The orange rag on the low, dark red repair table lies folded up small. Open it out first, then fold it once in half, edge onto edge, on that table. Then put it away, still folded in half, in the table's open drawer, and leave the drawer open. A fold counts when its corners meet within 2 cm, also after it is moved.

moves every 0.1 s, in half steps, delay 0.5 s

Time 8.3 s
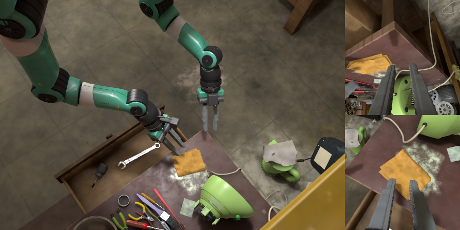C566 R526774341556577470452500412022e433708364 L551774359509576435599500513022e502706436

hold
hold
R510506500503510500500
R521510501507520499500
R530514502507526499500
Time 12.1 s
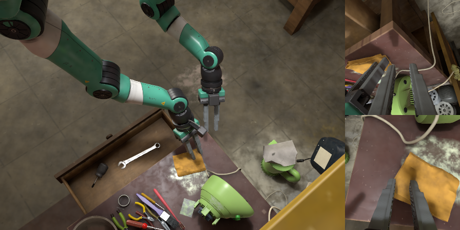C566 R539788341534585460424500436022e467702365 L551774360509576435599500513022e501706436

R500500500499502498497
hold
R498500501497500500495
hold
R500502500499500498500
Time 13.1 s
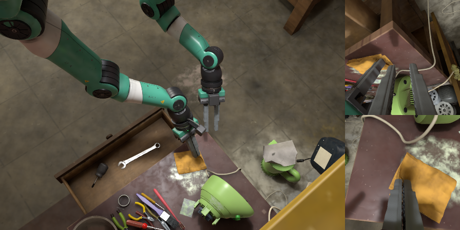C566 R539788341535583458423500436002e467702366 L551774360509576435599500513022e501706436

hold
R497490497503496497500 L496500498
R494478492508492494500 L492500493
R490472488510490490500 L486502488
R489470483511492488500 L483506483503498500500
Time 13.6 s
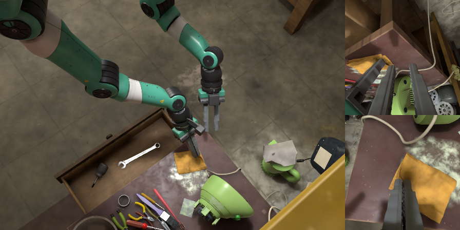C566 R539788341536583457423500436002e467702366 L551774360509576435599500513022e501706436

R489474480513496487500 L477514475508496501500
R488474476514498486500 L471518467512494503500
R487478472516500485500 L465520459515492503500
R487478472516502485500 L464522455515492503500
R489480470516504485500 L465524456515492503500
R488482469516504485500 L469524458512494503500
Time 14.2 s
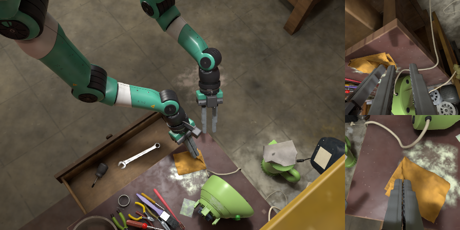C566 R537783339543583465427509432002e454706363 L548775357509576436599500514022e503706438

R486486470516506487500 L474526462
R486488473514506489500 L481526467
R491494482509504492500 L489518480
R495498491505502496500
hold
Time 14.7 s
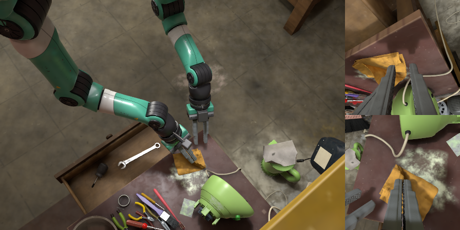C566 R535777333552581474428526435002e445708362 L540780348511583446598500519022e512708433

L500500500
hold
hold
L502504499
L503506497
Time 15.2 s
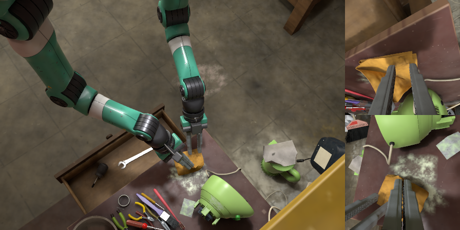C566 R532776328557580479428536440002e443708362 L537784343511585448598500520022e514708429

L505508496
L502508496
L502508499
L500508500
L500508500501500502500
L500506500
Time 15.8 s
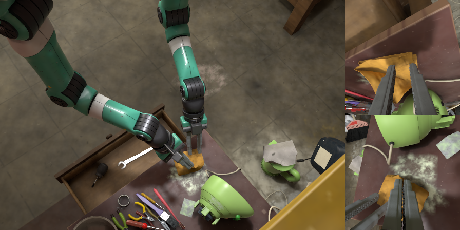C566 R532776328557580479428535440002e443708362 L537785342511585448598500520022e514708428

L502506499
L500506500
L500506500
L500506500
L500508500
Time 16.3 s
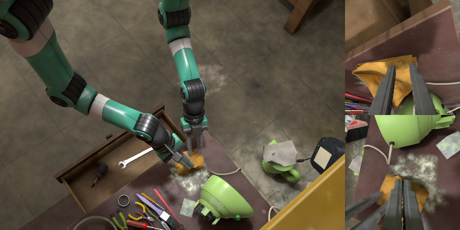C566 R532776328557580479428535440002e443708362 L537787342510585448598500520022e515708427

L500500500
hold
hold
hold
hold
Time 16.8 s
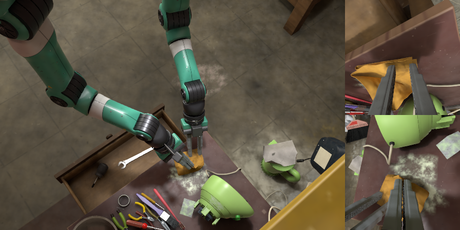C566 R532776329557580479428535440002e443708362 L538788342510585448598501520022e515708426

hold
L498500501499500498494
hold
L500500500499500498497
L500500500498500501493
L500500500497500500496
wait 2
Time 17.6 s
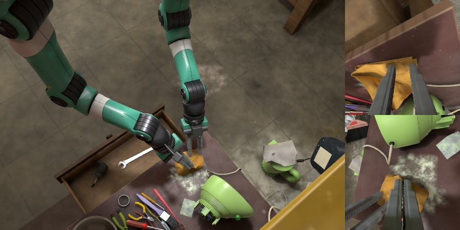C566 R532776328557580479428535440002e443708362 L537788342511585448598500520016e515708427

L500502500497500500495
L500502500497500500495
L500500500497500500495
L500500500
hold
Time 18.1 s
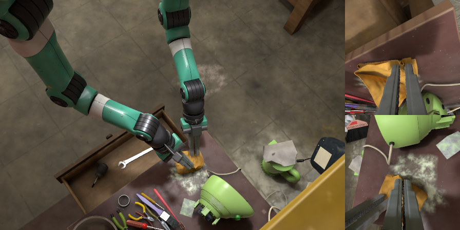C566 R532776328557580479428535440002e443708362 L537788342511584447598500520010e515708427

hold
hold
hold
R497498497504506499500 L503492500499496498500
R493496495509512495500 L506482501497490500500
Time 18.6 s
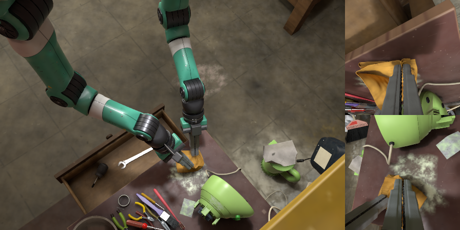C566 R532776328557580479428535440002e443708362 L537788342511583445598500520002e514708428

R492494493513518494500 L507474499497488500500
R491494495513518494500 L506474501497488500500
L504482499
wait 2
R502500499
hold
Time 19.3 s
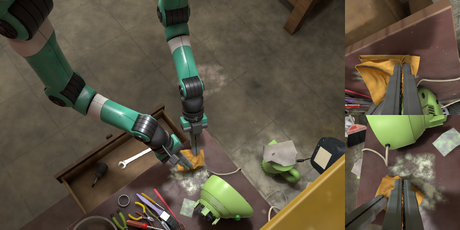C566 R531775327557579479424541449002e442708362 L538784342515582445596500526002e514708430

hold
L497508500502504499500
L496516501503508500500
L494522499506510501500
L494520499504510502507
L496514498504508502500
L497510500503504500515
hold
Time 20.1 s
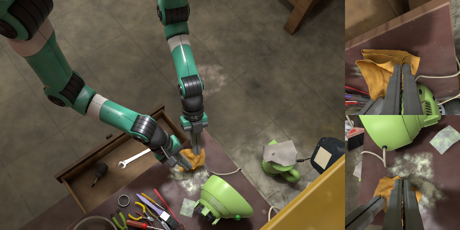C566 R531775327557580479424542451002e442708362 L538784342515582445596500526002e514708430

L500502500500500500503
L498496501
L498494501
L500494500
hold
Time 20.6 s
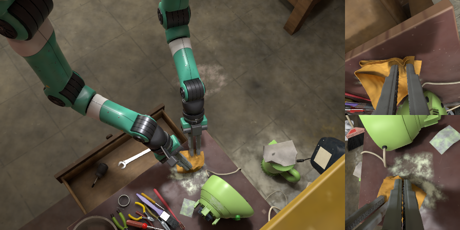C566 R531775327557580479424542451002e441708362 L538787342512584447598500521017e515708427

hold
hold
L500500500500500500496
L501500502499500498493
hold
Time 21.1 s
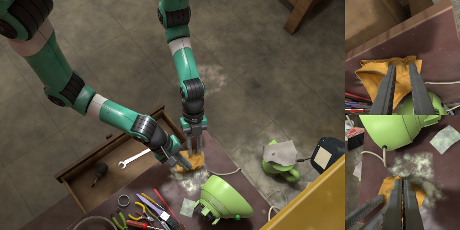C566 R531775327557580479424542451002e441708362 L537786342511584446598500521020e514708428

L501500504497500500497
hold
L503500503497500500500
L501500502
L500502500497500500490
hold
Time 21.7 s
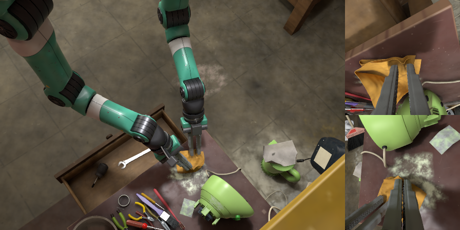C566 R531775327557580479424542451002e441708362 L538786342512583446598499521010e514708428

L500500500497500500500
hold
hold
hold
R492496493511518494500 L504484499497494500500
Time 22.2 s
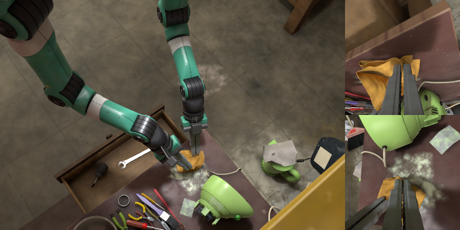C566 R531775327557580479424542451002e442708362 L538787343512582444598500521002e514708429

R486490488522536490500 L509468498497488500500
R482486487532550485500 L513458497496486498500
R483486485536556481500 L517456496496488498500
R485486484541566475500 L524456491493490498500
R486484483546574471500 L527456492490492498500
